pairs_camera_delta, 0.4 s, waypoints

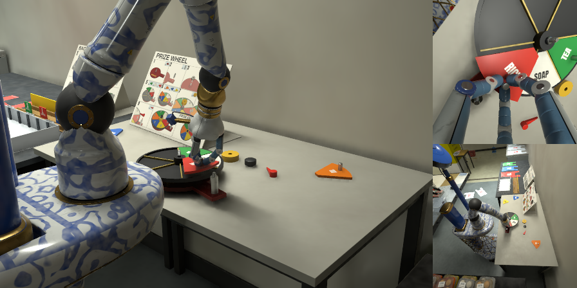R -41 41 1282, -15 80 58, 51 -44 74, 7, tips 0 -12 146, 10 5 146, -11 6 146. Base. Camera 576, -2 -94 -35

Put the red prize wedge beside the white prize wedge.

position x=-2 y=+5 z=+9 rotation rx=-3.4 ry=+0.5 rz=-1.1 grip=-7 thumb thumb_x=+0 thumb_y=+8 thumb_z=-4 index index_x=-10 index_y=-6 index_z=-6 middle middle_x=+11 middle_y=-6 middle_z=-6 | base forward=+0 left=+0 turn_left=+0.0
